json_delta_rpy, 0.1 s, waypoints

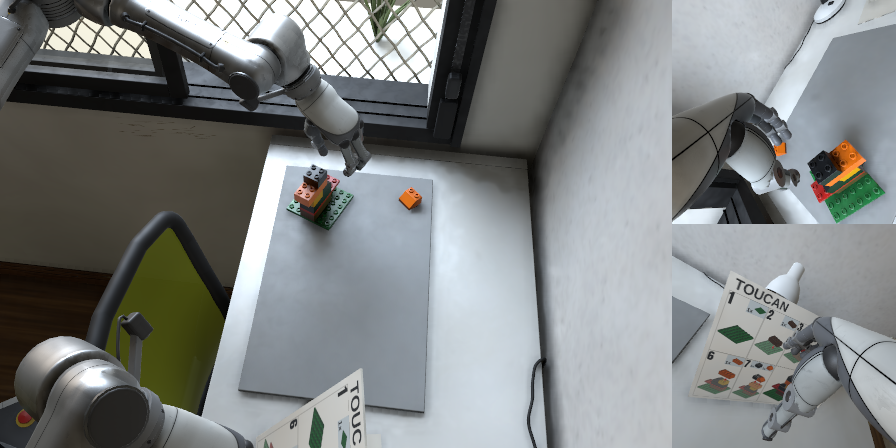R 600 98 1030, 0 0 -100, 100 0 0, 104, tips 9 -10 133, 25 112 135, 7 113 135, -11 113 131. L 540 663 932, 4 15 -99, -96 27 0, 44, tips 14 -20 134, 26 -80 135, 7 -81 135, -11 -43 71. Base. Camera 773 -36 1764, -18 55 -81, 94 33 1

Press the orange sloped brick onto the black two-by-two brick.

{"right": {"position": {"x": 1.2, "y": 1.0, "z": -1.0}}, "left": {"position": {"x": 50.2, "y": 24.0, "z": -21.8}, "rotation": {"roll": 4.1, "pitch": -1.3, "yaw": -6.5}, "grip": 0.43, "thumb": {"thumb_x": 0.1, "thumb_y": 0.0, "thumb_z": 0.0}, "index": {"index_x": 0.0, "index_y": -0.1, "index_z": 0.0}, "middle": {"middle_x": 0.1, "middle_y": -0.4, "middle_z": 0.0}, "ring": {"ring_x": 0.0, "ring_y": 0.0, "ring_z": 0.5}}, "base": {"forward": 0.6, "left": 0.4, "turn_left": 0.0}}
